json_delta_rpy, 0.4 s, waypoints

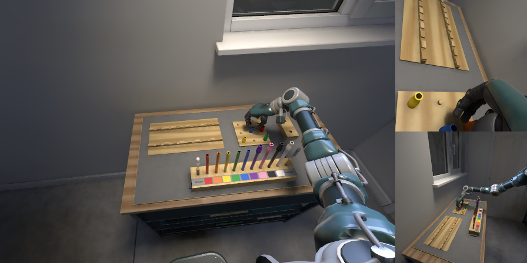R 610 -371 72, 0 0 -100, 64 77 0, 23, tips 15 28 124, 23 65 125, 6 66 125, -10 41 66, -21 39 60. Base. Head -10 52. Camera 128 -18 715, 60 -10 -79, -18 -98 0

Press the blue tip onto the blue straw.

{"arm": {"position": {"x": -0.4, "y": -0.2, "z": -19.1}, "rotation": {"roll": -0.1, "pitch": -0.1, "yaw": 0.0}, "thumb": {"thumb_x": 0.2, "thumb_y": -0.7, "thumb_z": 0.0}, "index": {"index_x": 0.0, "index_y": -0.1, "index_z": 0.0}, "middle": {"middle_x": 0.0, "middle_y": -0.1, "middle_z": -0.3}, "ring": {"ring_x": 0.0, "ring_y": -0.5, "ring_z": -0.6}, "little": {"little_x": 0.2, "little_y": 0.0, "little_z": 0.2}}, "base": {"forward": 0.0, "left": -0.1, "turn_left": 0.0}}
